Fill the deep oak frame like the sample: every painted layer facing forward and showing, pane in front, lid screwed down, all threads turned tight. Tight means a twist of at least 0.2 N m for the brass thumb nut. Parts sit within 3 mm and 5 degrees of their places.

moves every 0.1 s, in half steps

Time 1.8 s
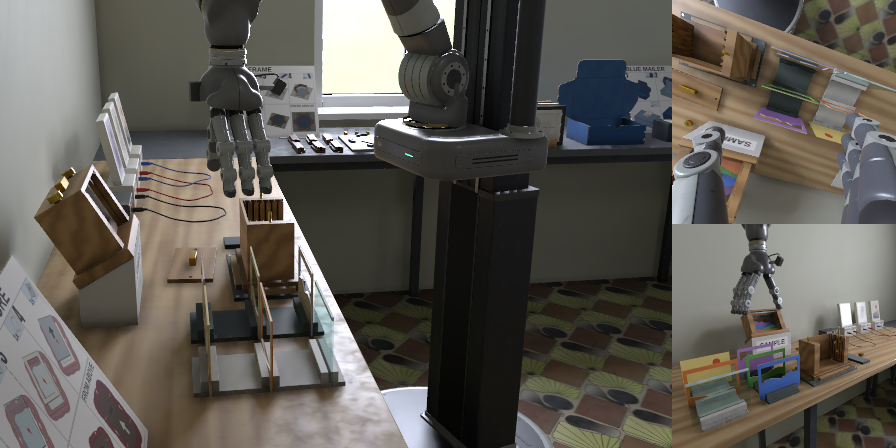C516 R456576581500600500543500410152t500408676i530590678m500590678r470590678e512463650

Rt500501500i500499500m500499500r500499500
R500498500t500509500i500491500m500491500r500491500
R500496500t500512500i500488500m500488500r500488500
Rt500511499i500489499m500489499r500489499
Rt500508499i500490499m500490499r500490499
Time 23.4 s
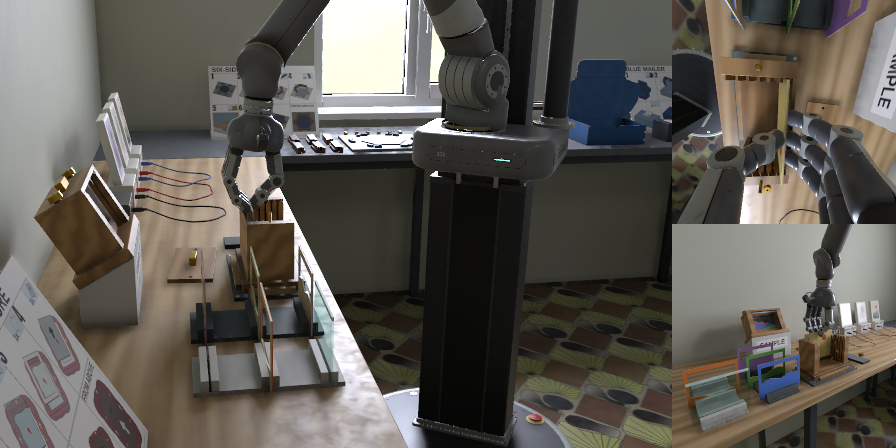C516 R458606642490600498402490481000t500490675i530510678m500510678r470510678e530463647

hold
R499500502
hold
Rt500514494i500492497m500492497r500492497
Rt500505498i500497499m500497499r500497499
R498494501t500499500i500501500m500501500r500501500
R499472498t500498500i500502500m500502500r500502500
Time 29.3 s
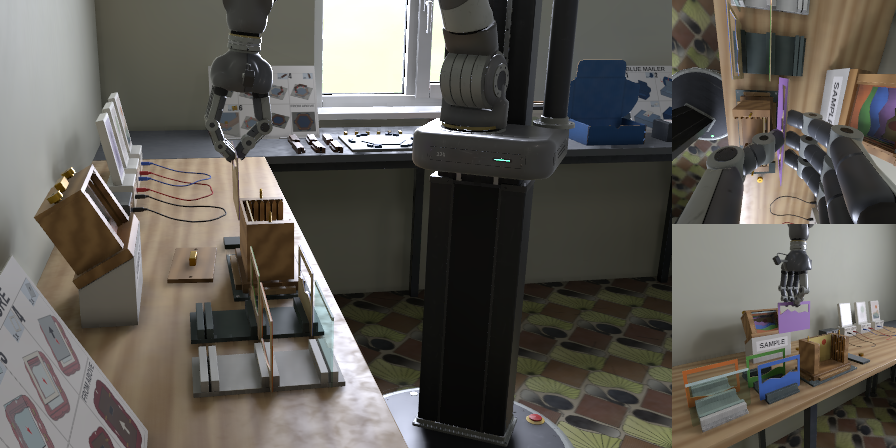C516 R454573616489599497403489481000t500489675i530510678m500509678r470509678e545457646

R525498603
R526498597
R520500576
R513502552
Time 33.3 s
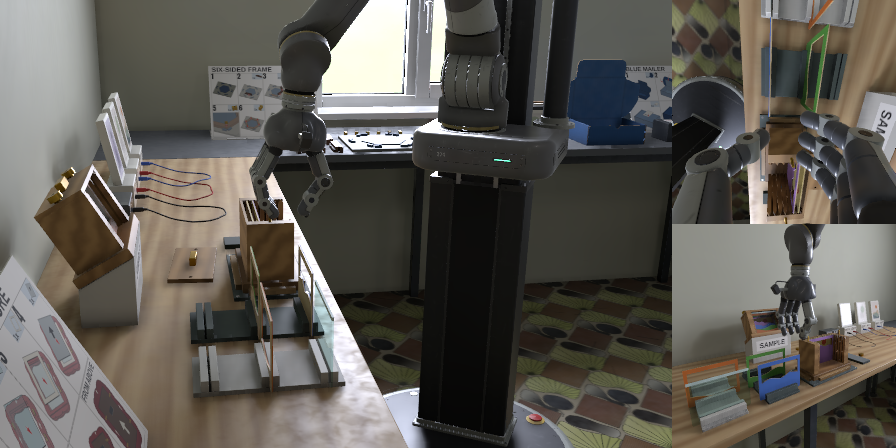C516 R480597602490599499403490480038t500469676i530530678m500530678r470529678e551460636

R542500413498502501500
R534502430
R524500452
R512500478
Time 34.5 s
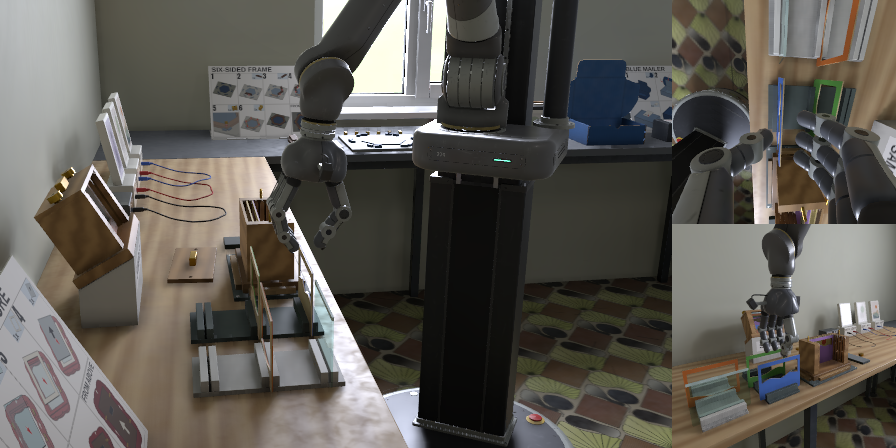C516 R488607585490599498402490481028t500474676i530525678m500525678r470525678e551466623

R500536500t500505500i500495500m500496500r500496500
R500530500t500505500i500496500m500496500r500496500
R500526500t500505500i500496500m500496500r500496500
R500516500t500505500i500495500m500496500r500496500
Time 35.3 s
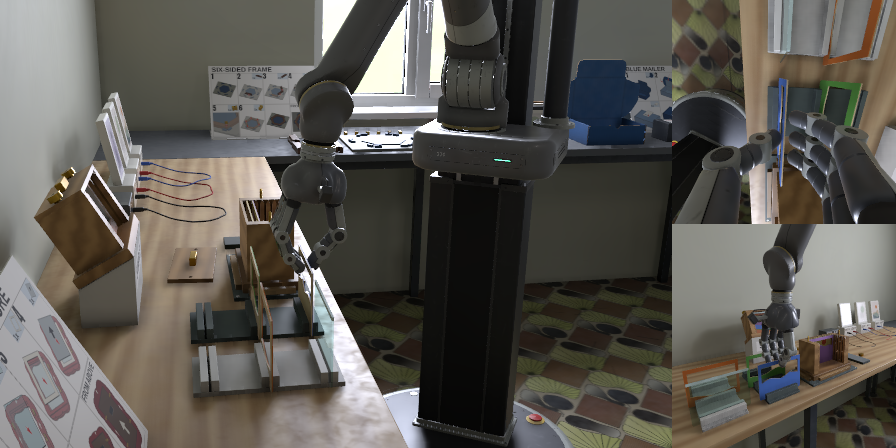C516 R488615585490599498402489481008t500485676i530514678m500516678r470516678e548470620

Rt500505500i500495500m500496500r500496500
Rt500505500i500495500m500496500r500496500
Rt500500499i500500499m500496500r500496500
Rt500500499i500500499m500496500r500496500
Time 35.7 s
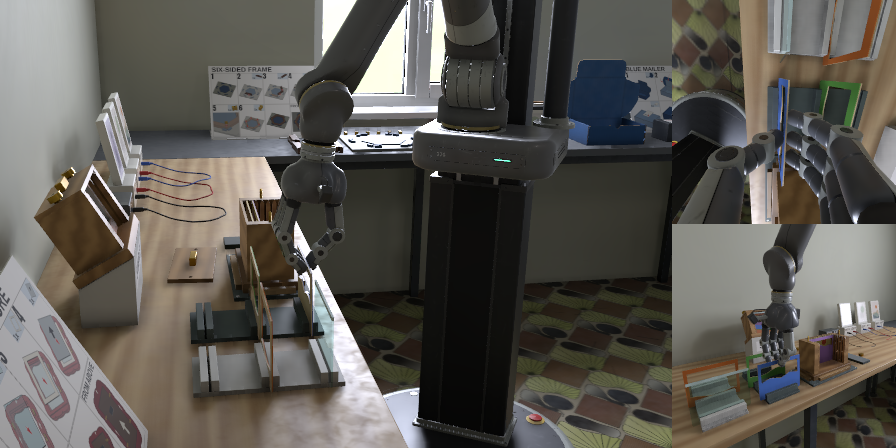C516 R488615585490599498402489481001t500488676i530511679m500512678r470512678e548470620

Rt500503499i500498499m500501500r500501500
R502496499t500511496i500494499m500498499r500498499
R502476499t500518492i500490497m500494497r500494497
R500454500t500522489i500487495m500489495r500489495
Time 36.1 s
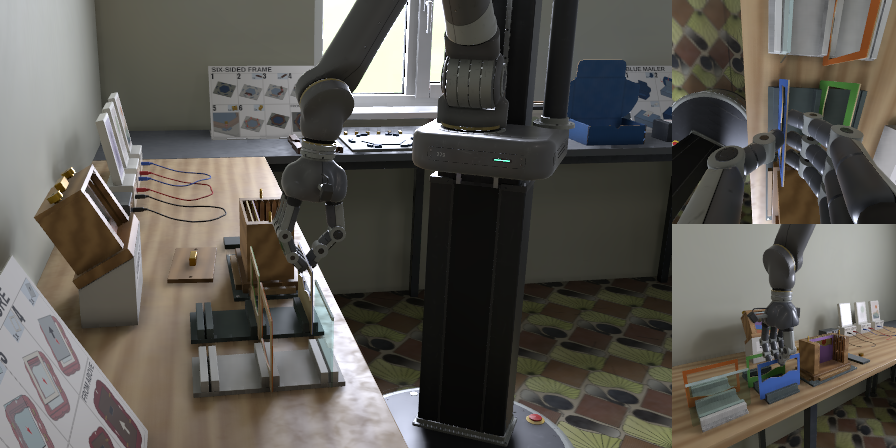C516 R488613585490599498402489481000t500490676i530511678m500511678r470512678e549469621

R501430502t500520490
R500414500
R498402501
R498398501
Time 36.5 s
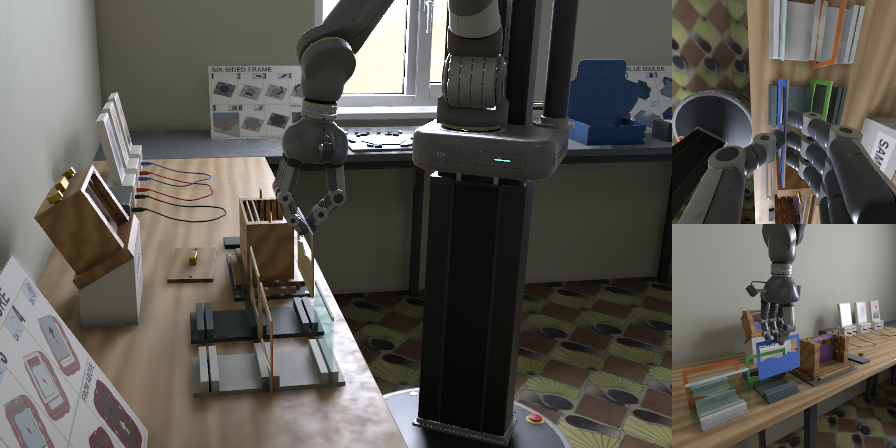C516 R488598585489599497402489481000t500490675i530510678m500511677r470511678e556461631

R497398505
R494402516
R480428545
R468460576
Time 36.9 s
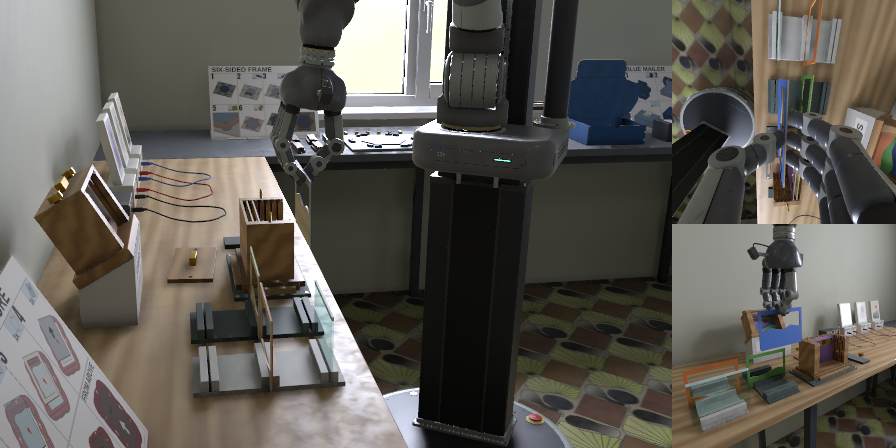C516 R486575590489599497402489481000t500490675i530510678m500511677r470511678e560455644

R460486593
R459496597
R461500596502500499500
R460500595
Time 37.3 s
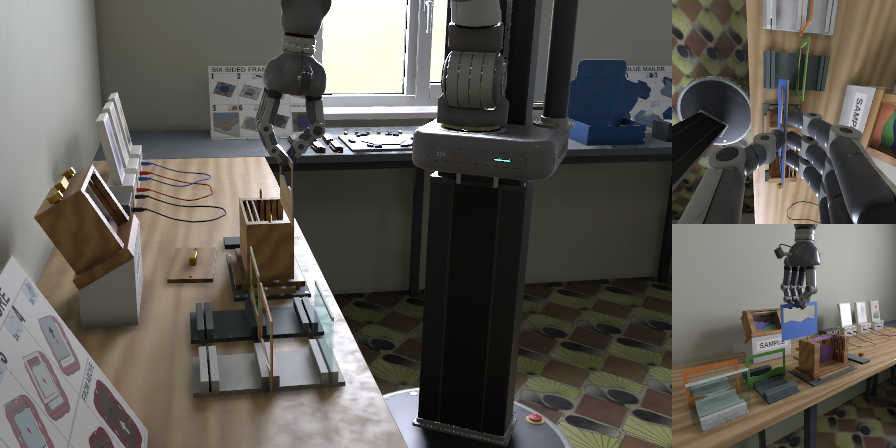C516 R477573611490599497402489481000t500490675i530510678m500511677r470511678e558452653

R459500597
R459500597
R460500595
R465500587
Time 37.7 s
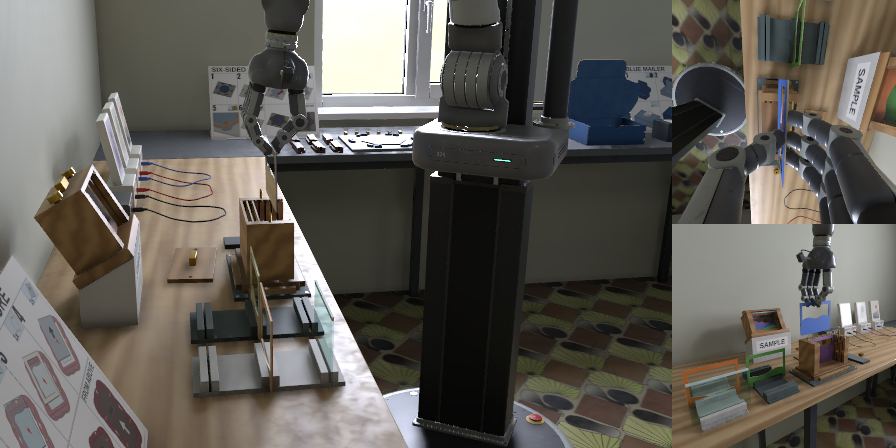C516 R468573632490599498402490481000t500490675i530510678m500511677r470511678e556452658

R472500568
R480500547i500487494
R490500524
hold
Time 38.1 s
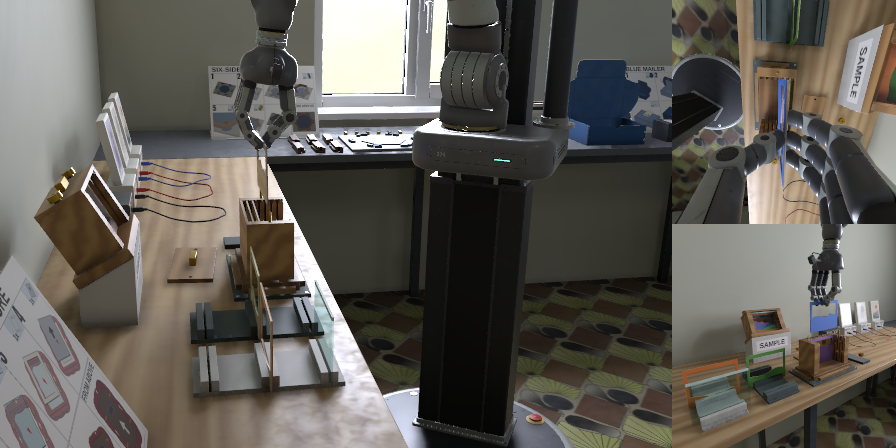C516 R464573643490599498402490481000t500490675i530510678m500511677r470511678e554452659

hold
hold
R498520499
R498540499500502500500
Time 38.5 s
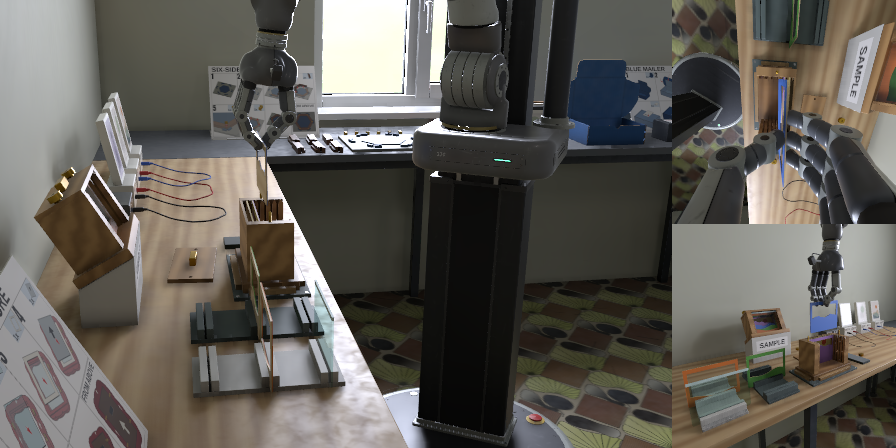C516 R464575643490599498402489481000t500490675i530510678m500511677r470511678e553452657

R499540498
R502530499
R502524501
R500524500
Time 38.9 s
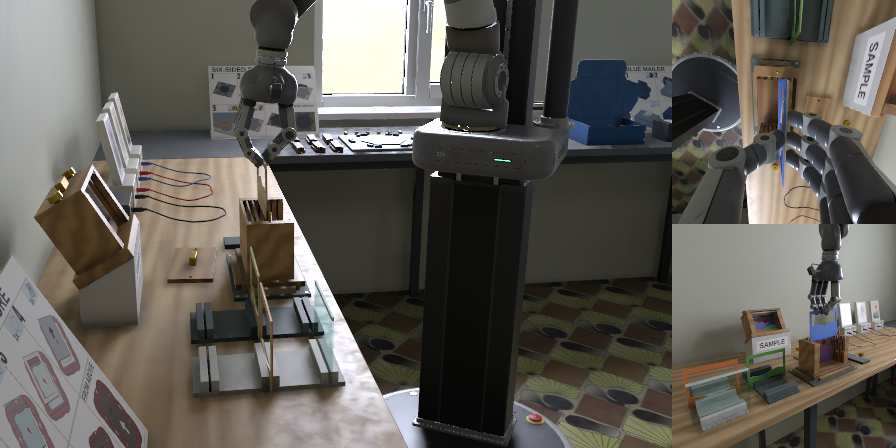C516 R464582643490599498402490482000t500490675i530510678m500511677r470511678e549454653

R500534500
R501544502e479514471
R501556502e471518465
R500564500e462520469
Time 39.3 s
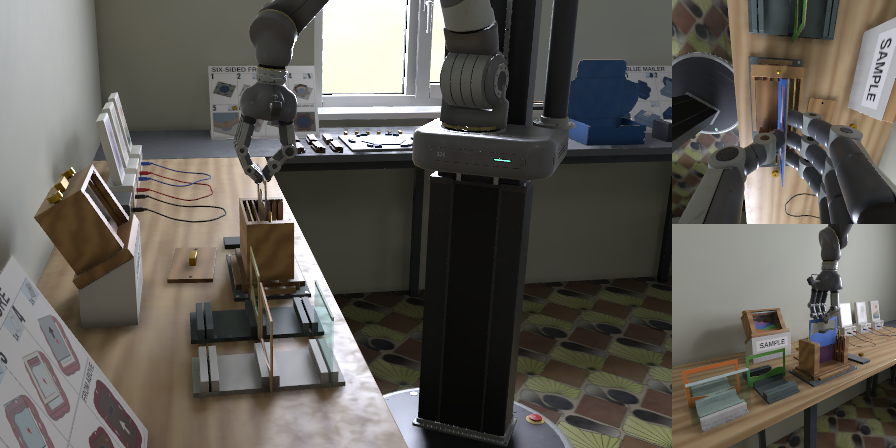C516 R464592643490599498402490482000t500490675i530510678m500511677r470511678e544457647

R501564502
R501556502t500518491i500486494m500491496
R500540500
R500526500
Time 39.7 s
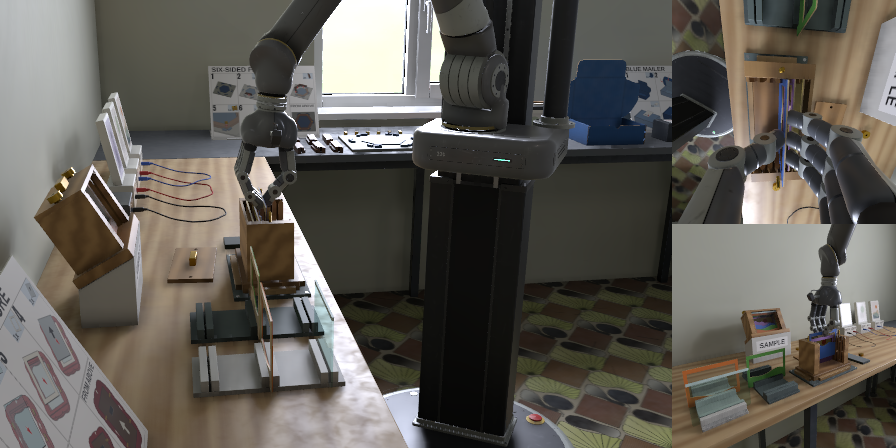C516 R464603643490600498402490482000t500490675i530510678m500511677r470511678e537461643

R501514502
hold
hold
hold
Rt500509496i500493497m500495498r500495498
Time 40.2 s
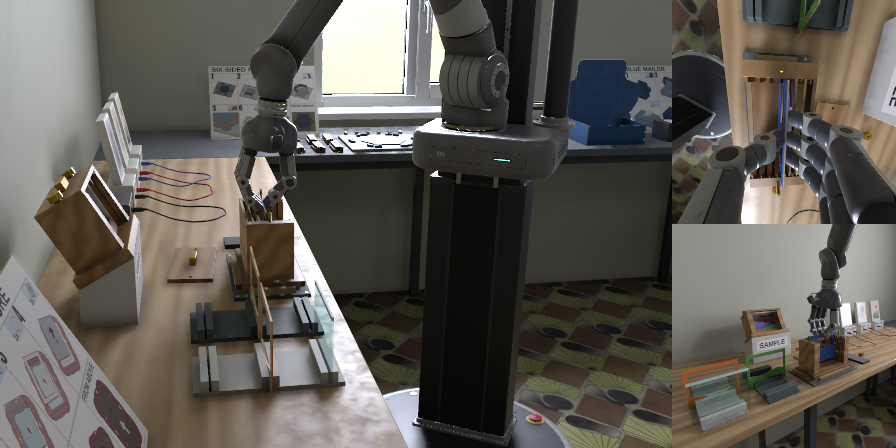C516 R464606643490599498402490482000t500490675i530510678m500511677r470511677e535462643

R500494500t500499500i500499500m500499500r500499500
R499472498t500499500i500501500m500502500r500502500
R499454490t500498500i500503500m500503500r500503500
R502458458t500497500i500504500m500504500r500504500
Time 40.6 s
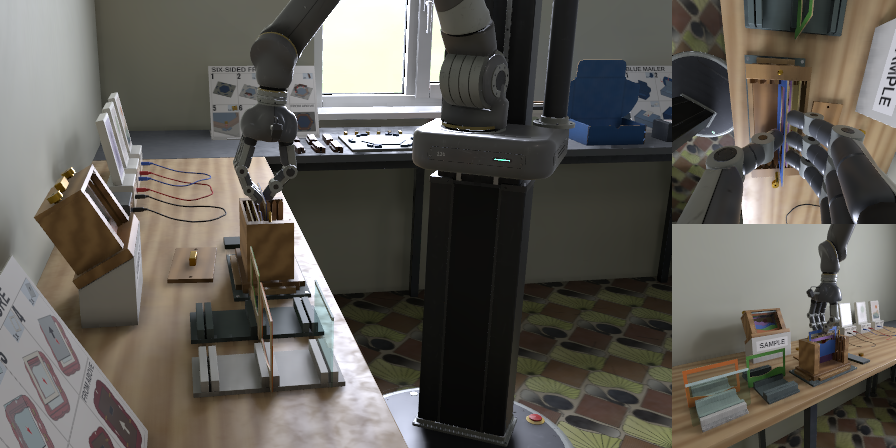C516 R464600642490599498402489482002t500487676i530512678m500513678r470513678e539460644

R503472424t500491500i500508500m500508500r500508500
R502488404t500482499i500515500m500516500r500516500
R504498397t500483500i500515500
R505502395r500509500
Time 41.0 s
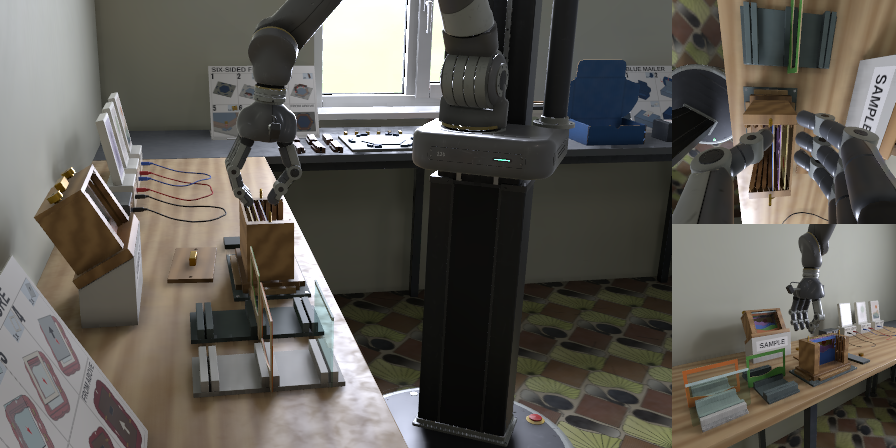C516 R465597620490599498402490482033t500471676i530527678m500527678r470528678e543461637

R503500395t500495500
R503500395t500498500
R504502397500498500500
R504502399
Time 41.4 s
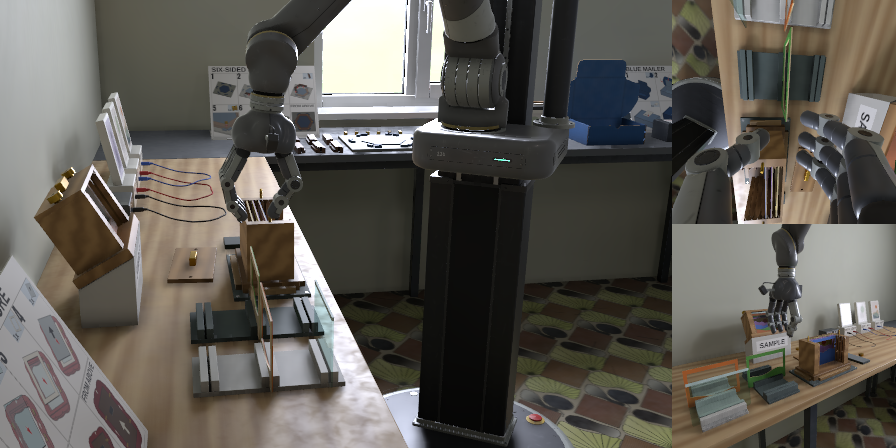C516 R465597600490599499402490481038t500468676i530530678m500529678r470529678e545466626

R504500405
R504500426
R502500449
R501500475
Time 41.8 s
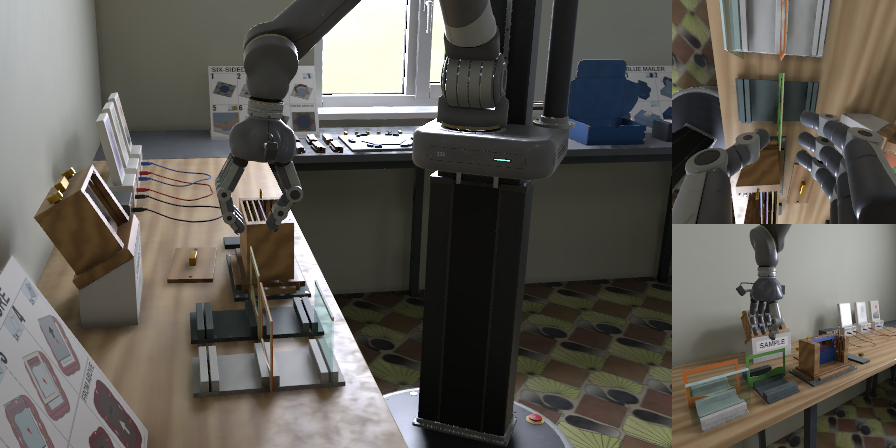C516 R466597583490599499402490481038t500468676i530530678m500529678r470529678e546471619

hold
hold
hold
R499520498t500505500i500496500m500497500r500496500
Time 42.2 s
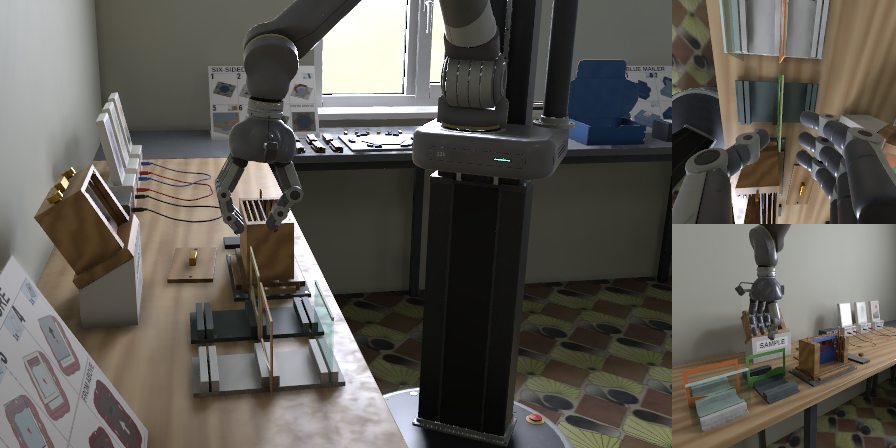C516 R466597582490599499402490481038t500468676i530530678m500529678r470529678e546471618

R499540496i500495500m500496500
R499552496t500505500i500495500r500496500
R501552496t500505500i500495500m500496500r500496500
R501544498t500505500i500495500m500496500r500496500
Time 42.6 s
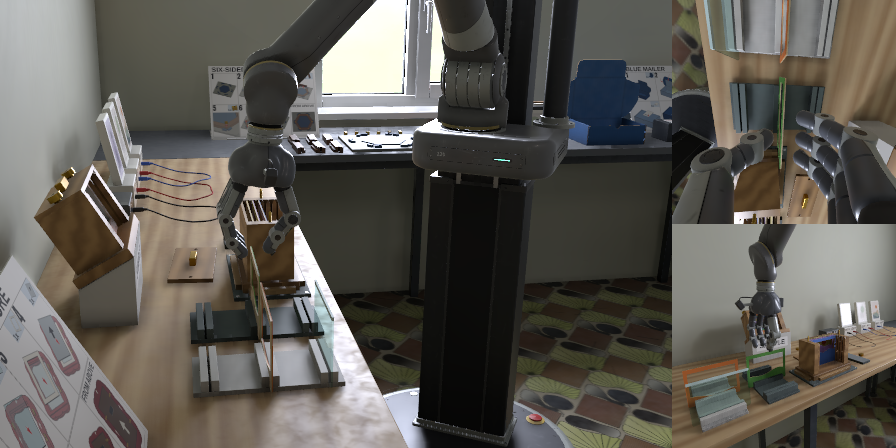C516 R466609581490599499402490481027t500474676i530523678m500525678r470524678e542476614

R499536498t500505500i500495500m500496500r500496500
R499530498t500505500i500495500m500496500r500496500
R500526500t500505500i500495500m500496500r500496500e495514489
R501516502t500505500i500495500m500496500r500496500e498508492
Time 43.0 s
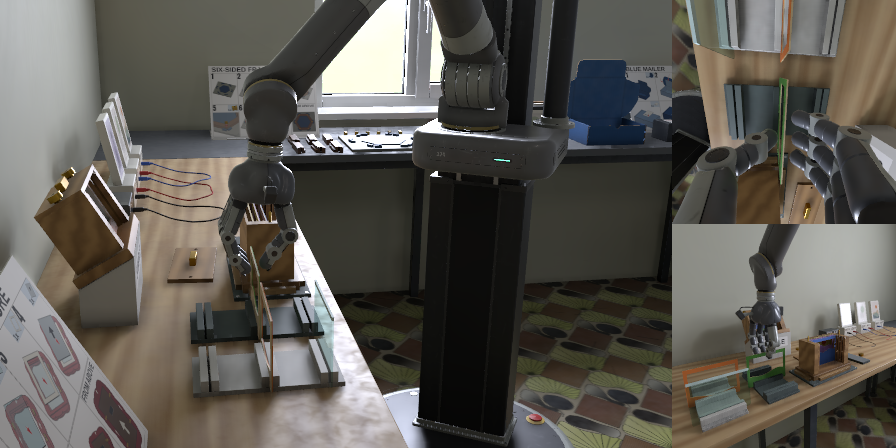C516 R466615581490599499402490481016t500480676i530518678m500520678r470519678e540479611

Rt500505500i500495500m500496500r500496500e499502498
Rt500505500i500495500m500496500r500496500
Rt500505500i500495500m500496500r500496500
Rt500505500i500494500m500496500r500496500
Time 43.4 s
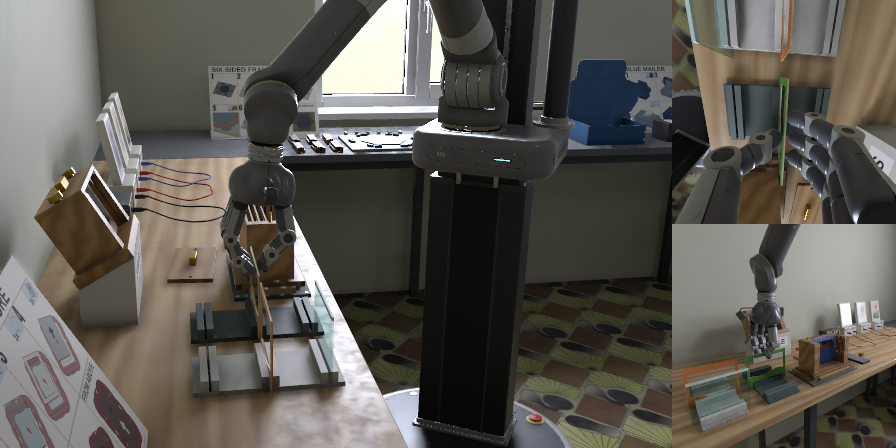C516 R466615581490599499402490481008t500485676i530512678m500516678r470515678e540480611

Rt500505500i500494500m500496500r500496500
Rt500502500i500499499m500496500r500496500
Rt500500499m500496500r500495500
Rm500496500r500495500
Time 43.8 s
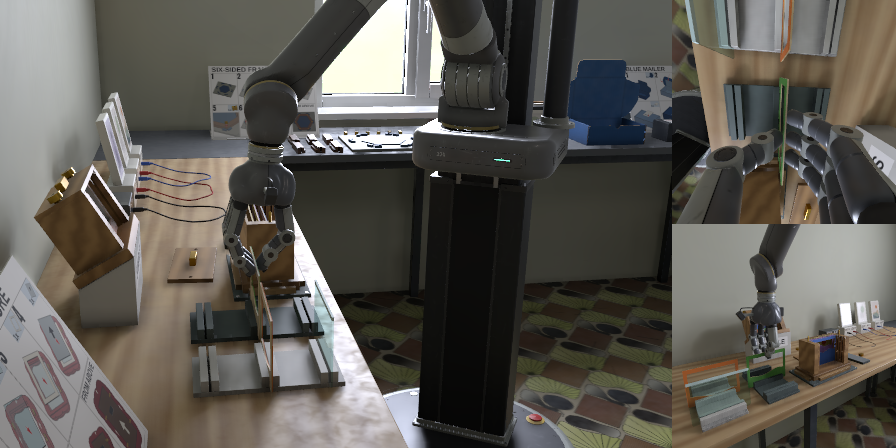C516 R466615581490599498402490481001t500487676i530511678m500511678r470511678e540480611

Ri500499500m500496501r500501500
R500496500t500504499i500499500m500499500r500499500
R500476500t500512495i500495498m500497498r500495498
R500454500t500519491i500491496m500492496r500490496
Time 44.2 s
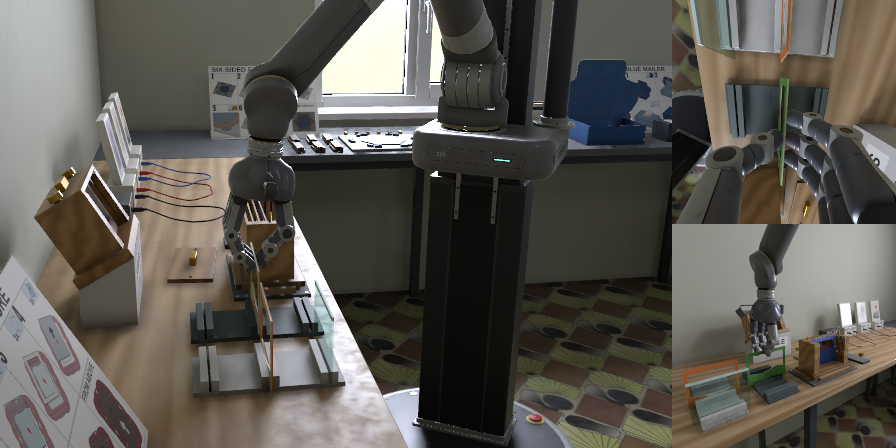C516 R466612581490599498402490481000t500488675i530510678m500510678r470510678e541479612

R500430500t500520490i500489495m500490495r500489495
R500414500r500489495
R500402500
R500398500
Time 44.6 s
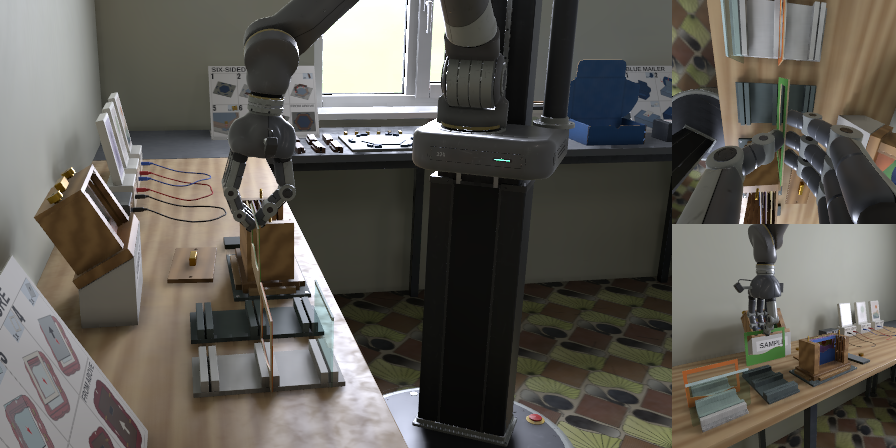C516 R466592581489599498402489481000t500489675i530510677m500509678r470509678e547471619

R499396504
R499404517
R500430550
R501460583
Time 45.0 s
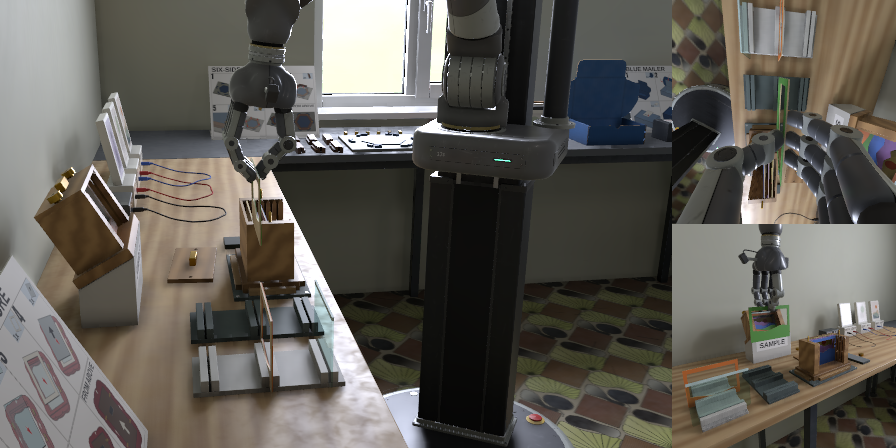C516 R466575586489599498402489481000t500489675i530510677m500509678r470509678e552463629

R501484599
R501496604
R501500606
R501500606
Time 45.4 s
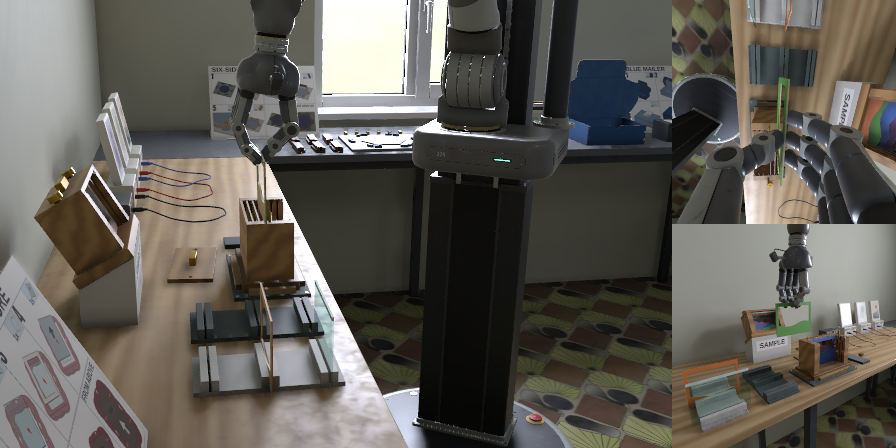C516 R466573609490599498402489481000t500489675i530510677m500509678r470509678e554456643

R503500605
R501500604
R501500599
R502500593
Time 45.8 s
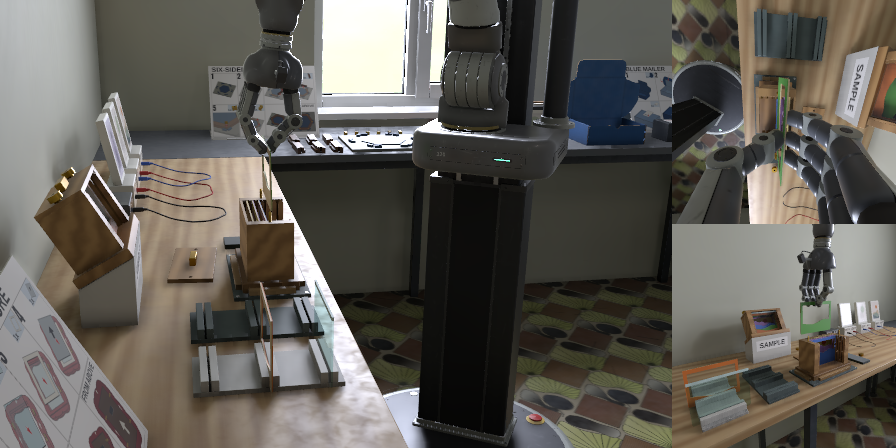C516 R467573634490599498402489481000t500489675i530510677m500509678r470509678e555452655

R501500575
R500500552
R501500525
hold
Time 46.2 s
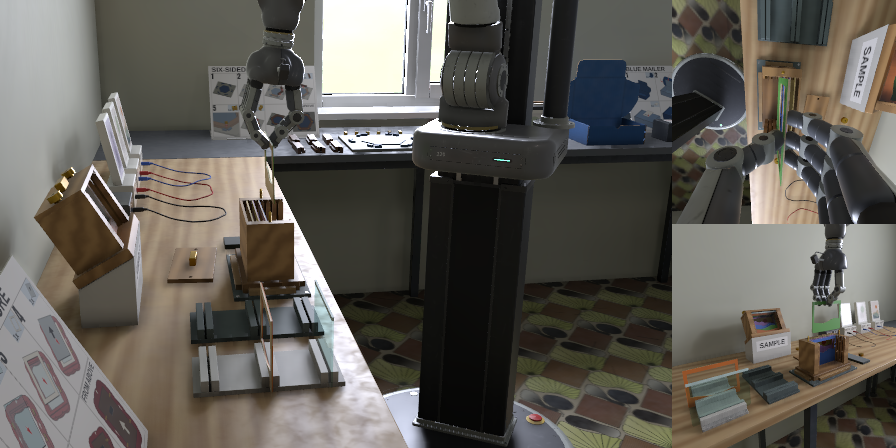C516 R467573644490599498402490481000t500489675i530510677m500509678r470509678e556451660

hold
hold
R500520500500498500500
R502538499
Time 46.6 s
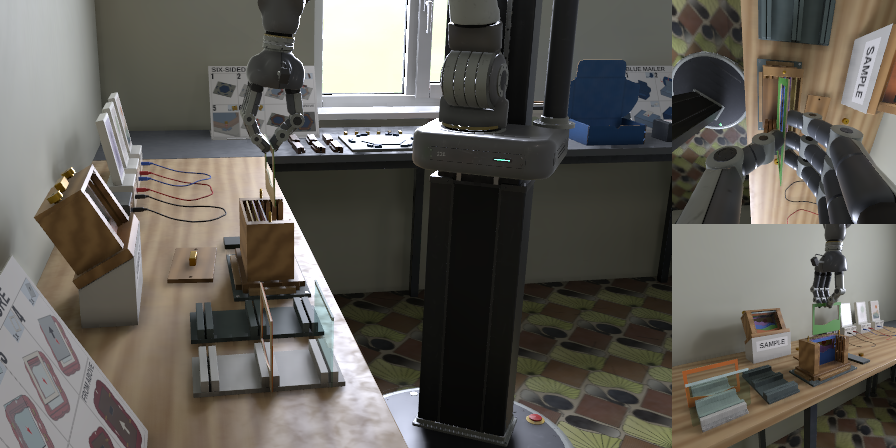C516 R467576644490599498403490480000t500489675i530510677m500509678r470509678e556452659

R502538499
R502528499
R502524501t500518492m500489495
R500524500e490508480
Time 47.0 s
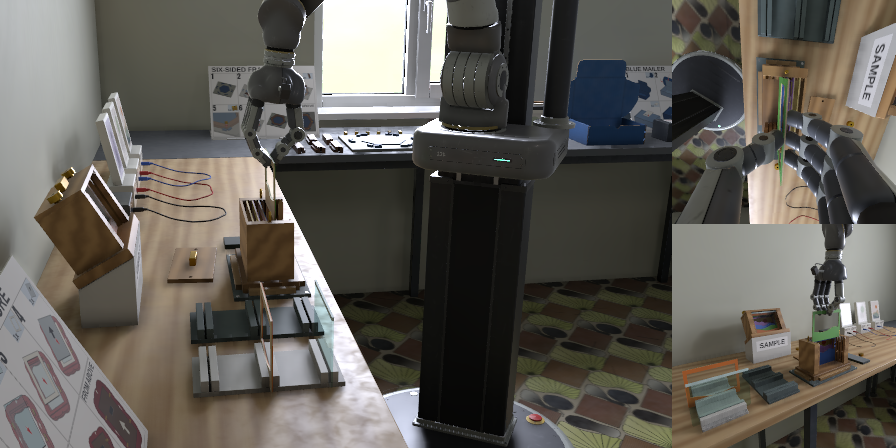C516 R468583644490599498403490480000t500489675i530509677m500509677r470509678e552453655

R499534498e484510471
R500546500
R500558500
R500566500
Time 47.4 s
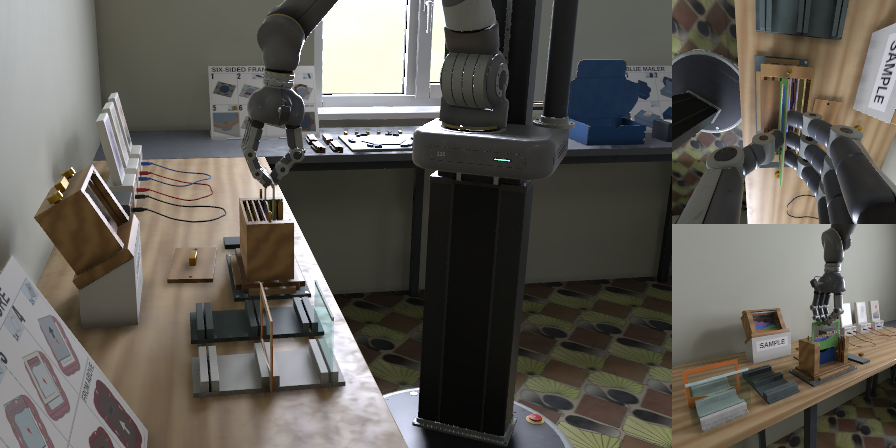C516 R467592644490599498403490480000t500489675i530510677m500509677r470509678e547456648

R500562500
R501554502
R501540502
R500528500
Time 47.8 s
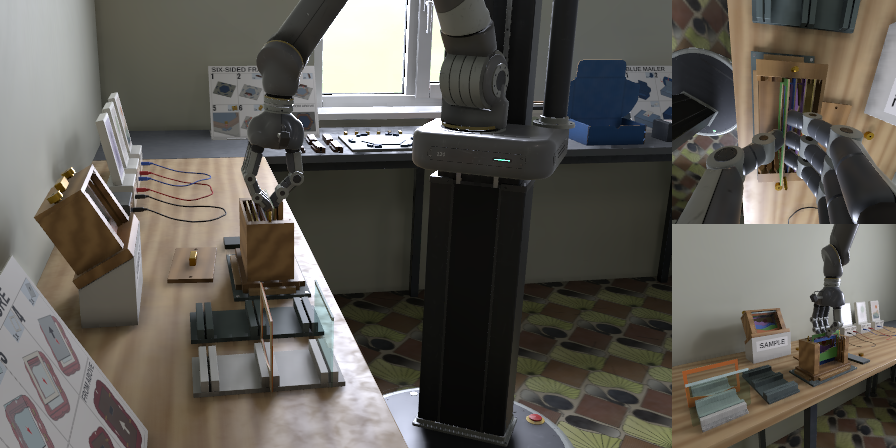C516 R467605644490599498403490480000t500489675i530510677m500509677r470509678e539461642

hold
hold
R500500500
hold
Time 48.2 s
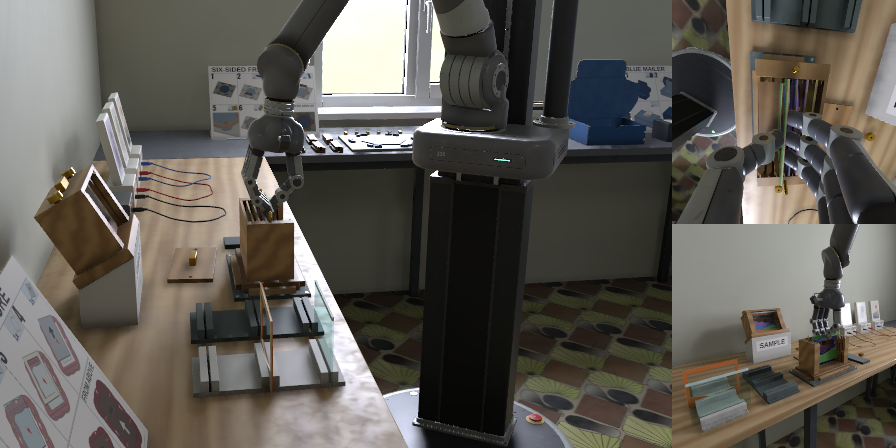C516 R467606644490599498403490480000t500489675i530510677m500509677r470509678e538461642

R500500500t500513494i500492497m500492496r500492497
Rt500505498i500497499m500497499r500497499
R500492500t500499500i500501500m500501500r500501500
R501472498t500498500i500502500m500502500r500502500
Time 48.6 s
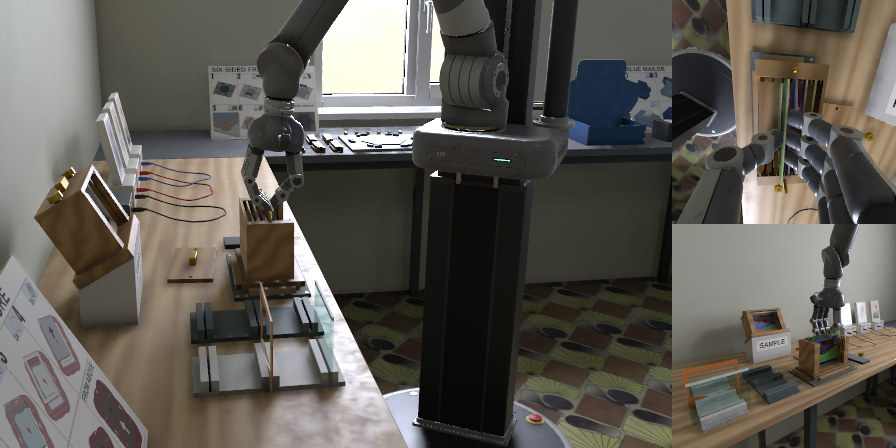C516 R467605644490599498403490480000t500487676i530511678m500511678r470511678e538461642

R501454489t500497500i500503500m500503500r500503500
R503458460t500496500i500504500m500504500r500504500
R506472426t500488500i500512500m500512500r500512500
R505488403t500483500i500516500m500516500r500516500
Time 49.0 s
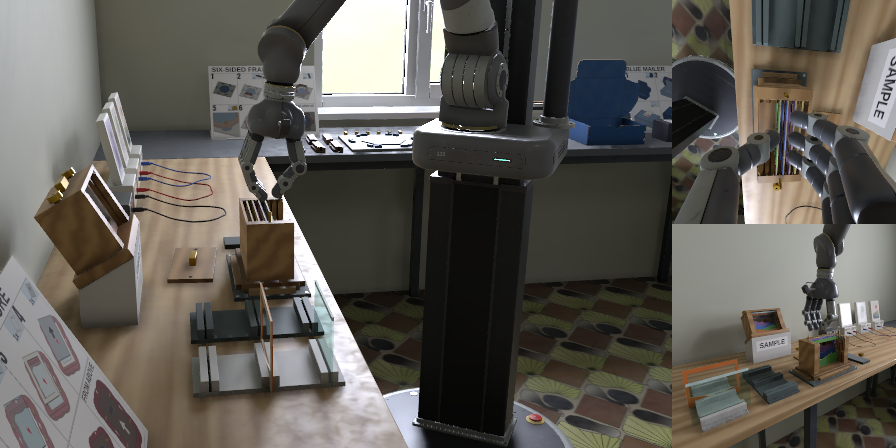C516 R468597632490599498403489480015t500480676i530519678m500519678r470518678e545458642

R508498396r500514500
R508500396m500508500
R508500396i500503500
R508500396
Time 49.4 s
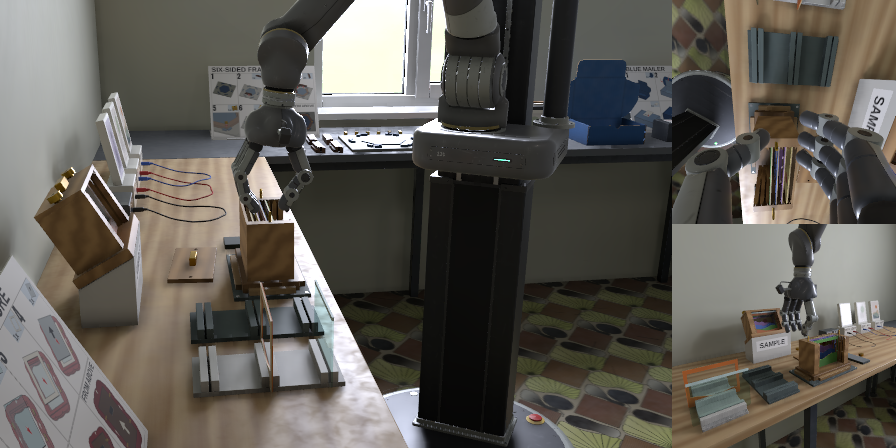C516 R470597609490599499403490480037t500469676i530529678m500529678r470529678e548462632

R508502396e514526448
R508502396
R507500394
R508500396
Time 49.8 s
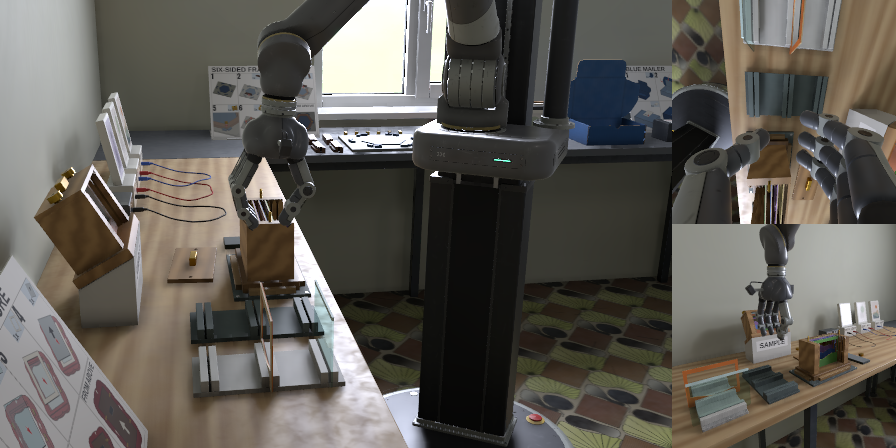C516 R471597588490599499403490480038t500468676i530529678m500529678r470529678e551468621

R508500396
R508500396
R508500396
R508500396
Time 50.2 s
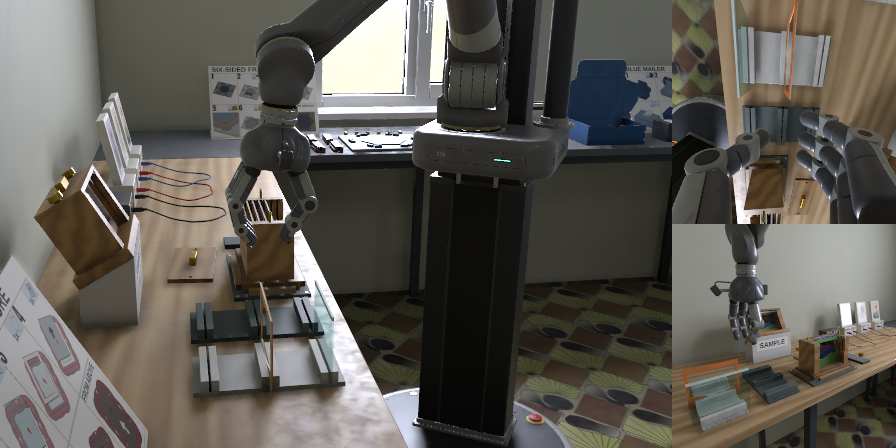C516 R473597565490599499403490480038t500468676i530529678m500529678r470530678e552476610

R508500396
R506502398
R507502407498500501500
R506500427
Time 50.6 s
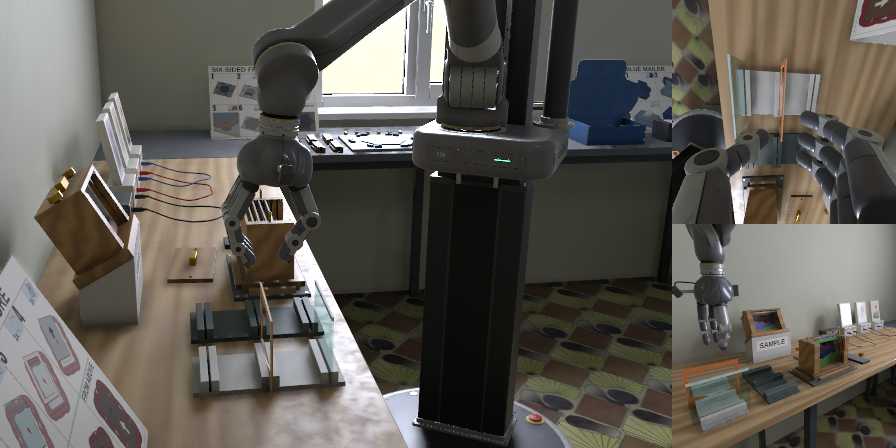C516 R475597541490599499402490480038t500468676i530529678m500529678r470530678e551487600

R505500451
R501500475
hold
hold
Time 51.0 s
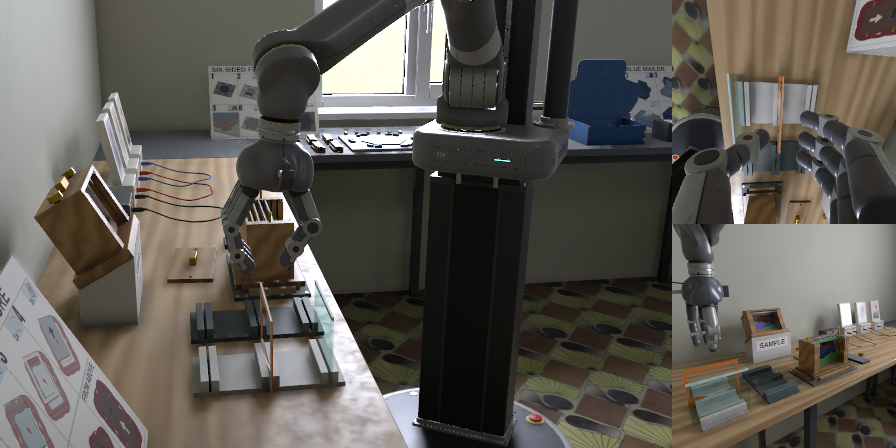C516 R475597536490599499402490480038t500468676i530529678m500529678r470530678e551491598

R499498502
R500498500
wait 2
R499498498
hold
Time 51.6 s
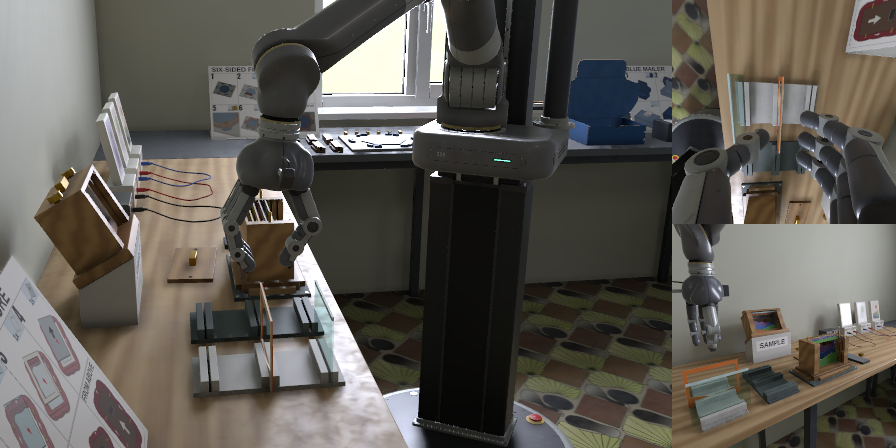C516 R475597536490599498403490480038t500468676i530529678m500529678r470530678e551490598

R500500500
hold
hold
R500520500t500505500i500495500m500496500r500495500
R499540498
